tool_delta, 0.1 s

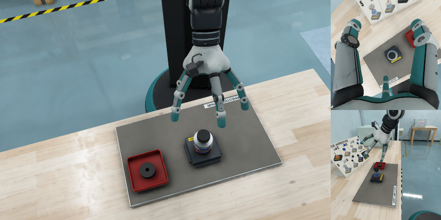R 53 563 362, 0 83 -56, -26 54 80, 158, tips 0 -90 147, 86 -28 146, 53 73 147, -53 72 147, -86 -28 146. Camera 833, -7 84 53, 100 8 0

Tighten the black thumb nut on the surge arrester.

done
